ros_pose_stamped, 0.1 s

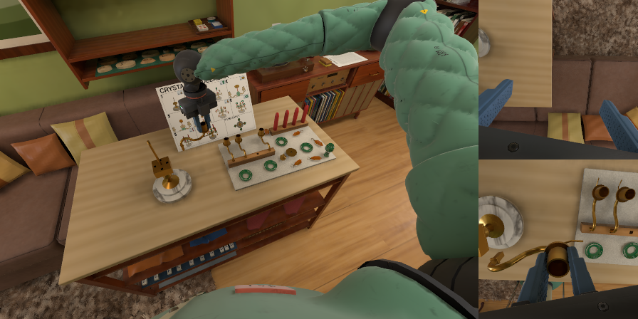R 677 -11 251, -1 0 -100, 46 -89 -1, 24. L 539 598 556, 0 0 -100, 0 100 0, 110. Base. Head -9 50. Camera 137 -65 707, 63 -8 -78, -16 -99 -3
right_pose: {position: {x: 0.6774, y: -0.0105, z: 0.2514}, orientation: {x: -0.971, y: -0.237, z: 0.007, w: 0.002}}
right_gripper: {position: 0.0243}
left_pose: {position: {x: 0.5386, y: 0.5976, z: 0.5562}, orientation: {x: 0.001, y: -1.000, z: 0.000, w: 0.001}}
left_gripper: {position: 0.1100}
base: {forward: 0.0000, left: 0.0000, turn_left: 0.000}
head: {pan: -0.163, tilt: 0.875}

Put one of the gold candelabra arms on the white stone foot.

right_pose: {position: {x: 0.6596, y: 0.0177, z: 0.2583}, orientation: {x: -0.986, y: -0.164, z: 0.006, w: 0.003}}
right_gripper: {position: 0.0001}
left_pose: {position: {x: 0.5369, y: 0.6000, z: 0.5570}, orientation: {x: 0.002, y: -1.000, z: 0.000, w: 0.001}}
base: {forward: -0.0001, left: -0.0002, turn_left: 0.000}
